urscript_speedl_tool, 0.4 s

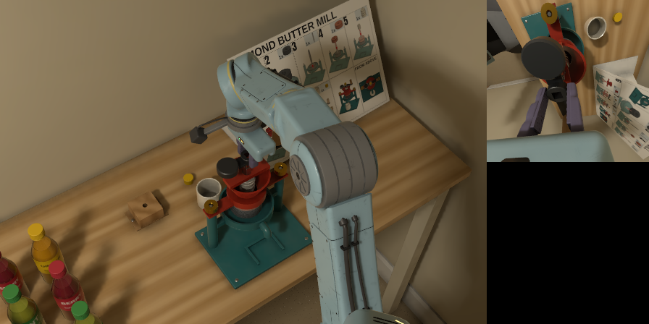R 7 991 810, 0 100 1, -56 -1 83, 29. Base. Camera 2062, 1 79 62, 100 -1 0

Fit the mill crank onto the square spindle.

speedl(in_tool([0.002, 0.002, 0.007, 0.00, 0.00, 0.00]), a=5)
rq_move(255)
set_base([0.000, 0.000, 0.000])
